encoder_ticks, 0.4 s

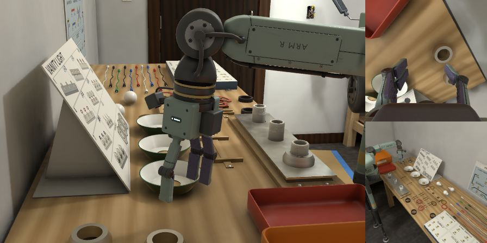R joints -68 109 86 85 71 91 30, 755 213 944, 9 -3 -100, 75 66 5, 85. Torso joints 603. Base. Camera 917 809 1253, -24 -92 -31, -97 25 1
1273,3290,3023,3016,2860,3078,2388,85,603,0,0,2048

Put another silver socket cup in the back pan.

1457,3268,3096,2744,2886,3045,2175,85,603,0,0,2048
